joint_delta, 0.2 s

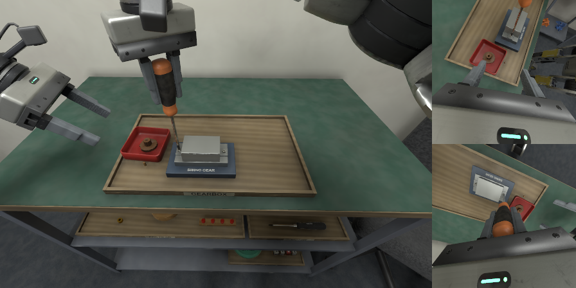R joints 107 -8 -81 67 -76 102 -138, 406 108 202, 0 0 -100, -59 81 0, 29. L joints 29 62 -5 114 -74 93 -40, 388 253 138, 14 -64 -75, -98 -21 0, 75. Torso joints 363. Base. Head 3 46. Camera 120 5 377, 69 4 -72, 6 -100 0

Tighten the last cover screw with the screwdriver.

R489503498508491495452490 B500500500
